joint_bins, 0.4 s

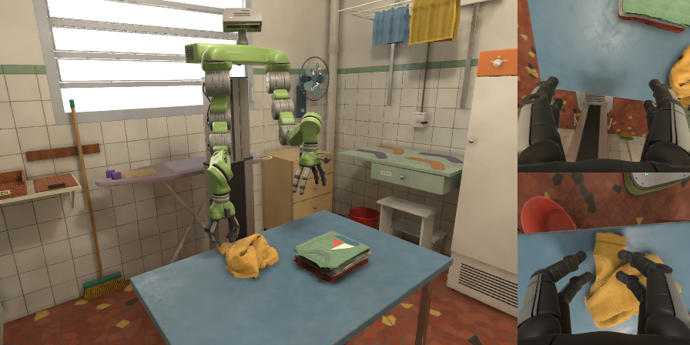R joints 39 -13 57 43 34 -106 -85, 401 -454 55, 0 0 -100, 18 98 0, 45, tips 18 -32 147, 18 29 147, -18 27 147, -18 -26 147. L joints -33 36 1 75 120 148 -117, 522 -92 199, 0 0 -100, 0 -100 0, 126, tips 18 74 147, 18 -74 147, -18 -74 147, -18 74 147. Torso joints 830. Base. Camera 1282 -1101 599, -70 67 -26, 69 72 -2

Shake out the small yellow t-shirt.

127 122 130 133 128 127 121 112 128 131 128 128 126 128 128 130 128 128 126 128 128 128 128 128 128 128 128 255 128 128 128 128 128 128 128 128 128 128 128 128 128 128 128 128
